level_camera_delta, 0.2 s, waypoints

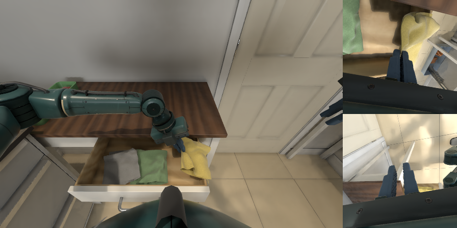R 414 241 255, 0 97 26, -1 26 -97, 13. L 34 412 276, 41 91 -8, 91 -41 -1, 3. Base. Head 0 42. Camera 1279, 0 67 74, 100 0 0

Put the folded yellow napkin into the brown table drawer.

R500500500 L492509500500500495501 B500500500
